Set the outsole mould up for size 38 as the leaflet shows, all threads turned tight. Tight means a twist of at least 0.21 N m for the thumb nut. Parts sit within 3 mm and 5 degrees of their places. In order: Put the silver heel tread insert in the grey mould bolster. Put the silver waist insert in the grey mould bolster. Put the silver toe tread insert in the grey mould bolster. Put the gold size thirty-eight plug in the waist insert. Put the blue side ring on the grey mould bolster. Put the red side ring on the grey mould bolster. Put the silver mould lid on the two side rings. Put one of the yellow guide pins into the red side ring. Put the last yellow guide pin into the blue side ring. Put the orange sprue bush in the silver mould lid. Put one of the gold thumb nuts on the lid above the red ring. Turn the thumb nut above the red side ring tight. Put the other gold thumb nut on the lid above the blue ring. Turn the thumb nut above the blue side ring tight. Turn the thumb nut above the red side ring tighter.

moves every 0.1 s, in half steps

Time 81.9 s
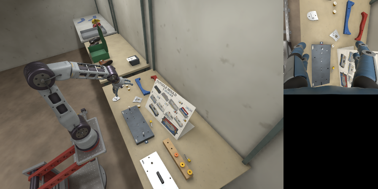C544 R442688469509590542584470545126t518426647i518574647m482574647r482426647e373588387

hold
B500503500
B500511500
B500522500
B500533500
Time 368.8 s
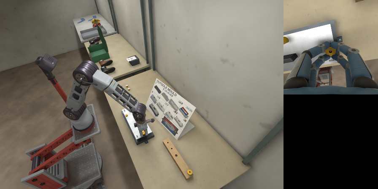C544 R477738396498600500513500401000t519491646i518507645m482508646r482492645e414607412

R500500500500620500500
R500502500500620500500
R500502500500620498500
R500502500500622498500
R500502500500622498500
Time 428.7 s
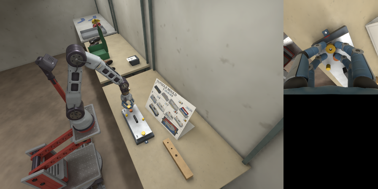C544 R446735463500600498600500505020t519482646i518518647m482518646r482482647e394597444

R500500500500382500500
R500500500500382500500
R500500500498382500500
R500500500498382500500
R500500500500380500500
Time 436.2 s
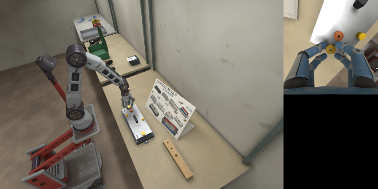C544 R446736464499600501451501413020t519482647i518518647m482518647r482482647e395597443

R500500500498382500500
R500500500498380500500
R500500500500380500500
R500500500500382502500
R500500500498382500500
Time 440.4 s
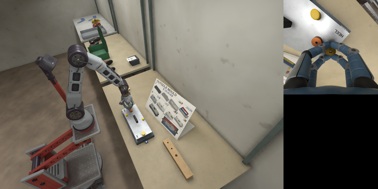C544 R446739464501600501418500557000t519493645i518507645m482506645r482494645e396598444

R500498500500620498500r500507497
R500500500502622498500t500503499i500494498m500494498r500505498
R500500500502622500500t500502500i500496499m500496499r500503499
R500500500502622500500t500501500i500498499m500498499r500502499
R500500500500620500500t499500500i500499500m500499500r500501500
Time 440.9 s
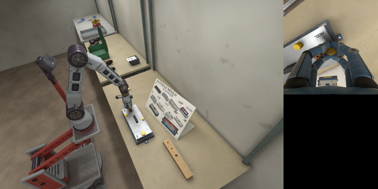C544 R446739464502600500512500599000t519492646i518507646m482507645r482493646e396598444

R500500500500620500500i500500499m500501500r500500499
R500500500500620500500t499499500i500501500r500499500
R500500500502622500500
R500500500502622500500
R500500500500620500500m500501500
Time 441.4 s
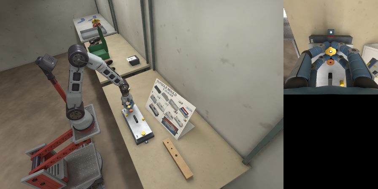C544 R446739464500600498593500536001t518491646i518508646m482508645r482492646e396598444

R500500500500620500500m500501501r500499501
R500500500500622500500t500499501i500501501
R500500500502622500500
R500502500500620498500r500499500
R500502500500620498500i500501500
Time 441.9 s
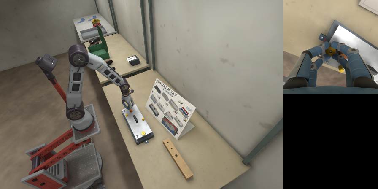C544 R446739464499600499576500435002t519490647i518508646m482509646r482492646e397598444

R500502500500620500500
R500500500502622500500
R500502500502622500500
R500502500500620500500
R500500500500620500500
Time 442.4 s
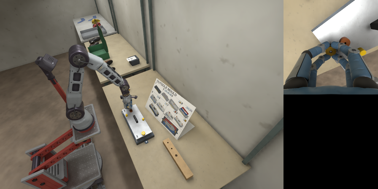C544 R446739464498600501478500402002t519490647i518508646m482510646r482492646e397598444

R500500500500620500500r500498501
R500500500500618500500
R500502500500596500500
R500500500500570500500r500499500
R500500500500538500500
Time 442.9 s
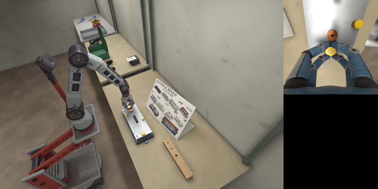C544 R446739464499600502413500451003t519490647i518509646m482510647r482491646e397598444

hold
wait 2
Rt500499500i500502501m500501500
Rt500496500i500505501m500504500r500496501
R500494500t500493500i500508501m500507500r500492501
R500488500500496500500t500493500i500508500m500507500r500492500
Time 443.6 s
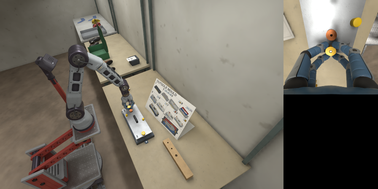C544 R446738464499600501412500453010t519486647i518512647m482513646r482488647e397598444

R500484500500484500500t500496500i500506500r500494500
R500486500500464500500i500503500r500497500
R500492500500430500500
R500498500500402500500
R500500500500386500500
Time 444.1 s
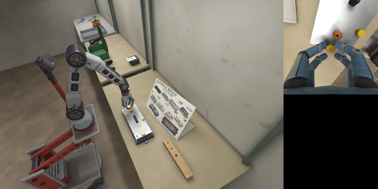C544 R446736464499600501443500418020t519482647i518518647m482517647r482482647e395597443

R500500500500382500500
R500500500498382500500
R500500500498382500500
R500500500500382500500
R500500500500382500500
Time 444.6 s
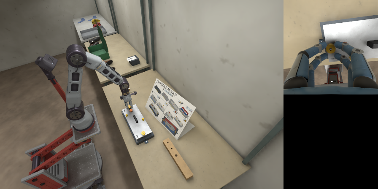C544 R446736464498600500543500410020t519482647i518518647m482518647r482482647e395597443

R500500500500382500500
R500500502498382500500
R500500500498382500500
R500500500500382502500
R500500500500382502500
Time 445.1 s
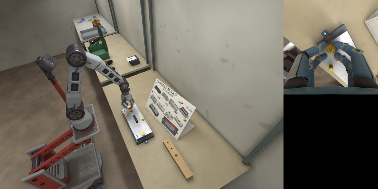C544 R446736464500600498600500493020t519482647i518518647m482518647r482482647e394597444

R500500500500382500500
R498500500500382500500
R500500500500382500500
R500500500498382500500
R500500500498382500500
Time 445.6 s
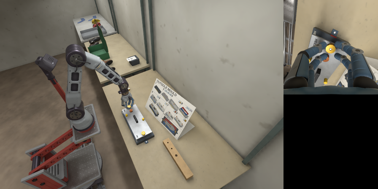C544 R446736464501600499555500584020t519482647i518518647m482518647r482482647e394597443

R500500500500382500500
R500500500500382500500
R500500500500382500500
R500500500498382500500
R500500500498382500500
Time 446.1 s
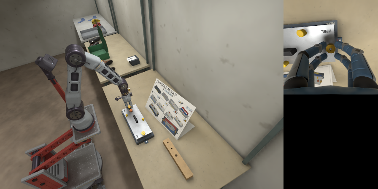C544 R446736464502600501454500589020t519482647i518518647m482518647r482482647e393596443

R500500500500382500500
R500500500500382500500
R500500500498386500500
R500504500498406500500
R500510498500430500500
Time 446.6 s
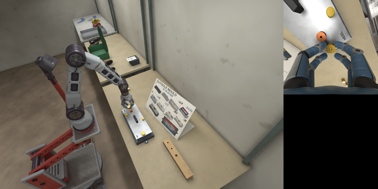C544 R446736464501600501400500510020t519482647i518518647m482518647r482482647e394597443

R500514498500454500500
R500516500500472500500
hold
R500504500
R500500500500500500500
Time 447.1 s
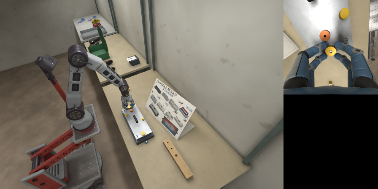C544 R446739464500600502401500486020t519482647i518518647m482518647r482482647e396598443

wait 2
Rt500504500i500497500m500497500r500503500
R500502500t500505500i500495500m500495500r500505500
R500502498500502500500t500505500i500495500r500505500
R500500498500504500500t500505500i500495500m500495500r500505500
R500500500500514500500t500503499i500496499m500496499r500504499
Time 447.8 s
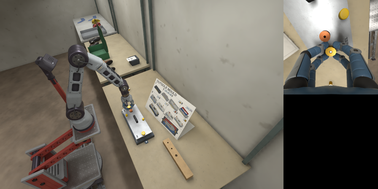C544 R446739463500600502401500488009t519488647i518513647m482513647r482487647e397598443

R500500502500532500500t500510496i500485494m500485494r500515494
R500500500500568500500m500486494
R500500500500602500500i500490495r500510495
R500498500500620500500i500492496m500491496r500508496
R500498500502624500500i500493497m500492497r500507497
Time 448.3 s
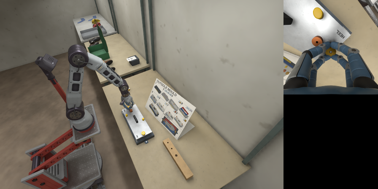C544 R446739464501600501415500552000t519493645i518507645m482507645r482493645e397598444

R500498500502624500500
R500498500500624500500
R500498500500624500500m500493497
R500498500500622500500t499503499i500494498m500494498r500506498
R500498500500622500500i500495498m500495498r500505498
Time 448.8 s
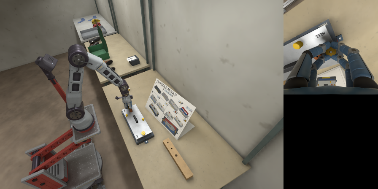C544 R446739464501600499508500600000t519493645i518507645m482507645r482493645e396598444

R500498500500624500500t500502499i500496498r500504498
R500500500502624498500t500502500i500497499m500496499r500503499
R500500500502620498500t500501500i500498499m500498499r500502499
R500498500500598500500i500499500r500501500
R500500500500570500500t499500500m500499500
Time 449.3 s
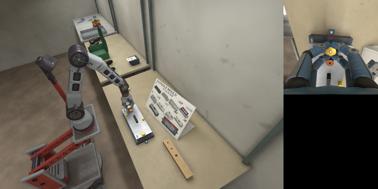C544 R446739464500600498590500544000t519493646i518508645m482508646r482493645e397598445

R500500500500538500500t499499500i500499500m500499500r500501500
Ri500501500r500499500
Rm500499500r500499500
R500500500500500500500
R500500500500506500500m500501500
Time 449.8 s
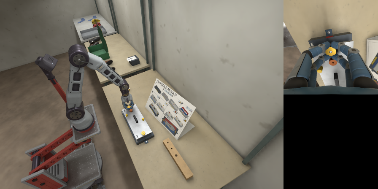C544 R446739464500600498596500528000t519492646i518508646m482508646r482492646e397598445

R500500500500530500500m500501500
R500500500500554500500m500499500
R500500500500568500500t500501500i500499500m500498499r500501500
R500500500500568500500t500502499i500498499m500496498r500502499
R500500500500544500500
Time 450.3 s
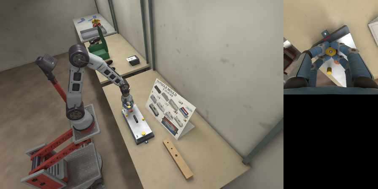C544 R446739464499600498599500484000t518491646i518507645m482509646r482493645e397598445

R500500500500518500500t500503499m500497499
hold
Rt500504499i500499500m500496499r500501500
R500500500500506500500
R500500500502530500500t500503499i500500501m500497499r500500501
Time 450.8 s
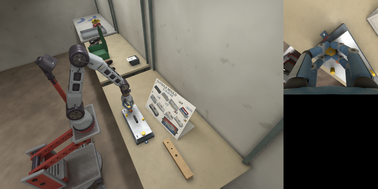C544 R446739464499600498597500475000t519491646i518506645m482509646r482494645e397598445

R500500500502556500500t500502499i500501500m500498499r500499500
R500500500500570500500i500502501m500498500
R500500500500568500500m500499500r500497501
R500500500500546500500t500502499i500504501r500496501
Ri500502501
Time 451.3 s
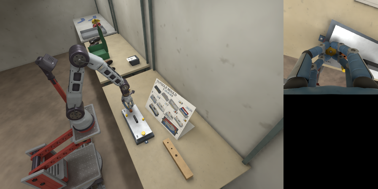C544 R446739464498600499573500432000t519492646i518507646m482509646r482493646e398598445

Rt499501500
hold
R500500500500506500500
R500500500500530500500
R500500500500556500500
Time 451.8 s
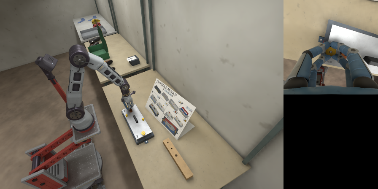C544 R446739464498600499562500422000t518491647i518507646m482509646r482493645e398598445

R500500500500570500500
R500500500500568500500
R500500500500544500500
Ri500503501m500499500
hold
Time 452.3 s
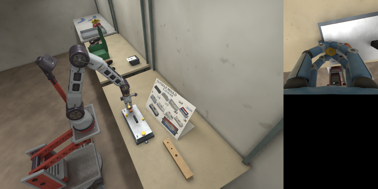C544 R446739464498600500529500404000t518491647i518506645m482510647r482494645e398598444

hold
R500500500500536500500
R500500500500566500500
R500500500500554500500
hold
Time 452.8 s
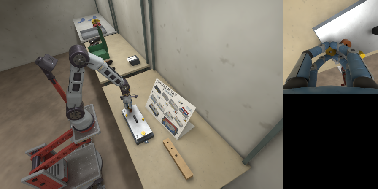C544 R446739464498600500498500400000t518490647i518505645m482511647r482495645e398598444

hold
hold
R500500498500536500500
R500500498502566500500
R500500500502554500500
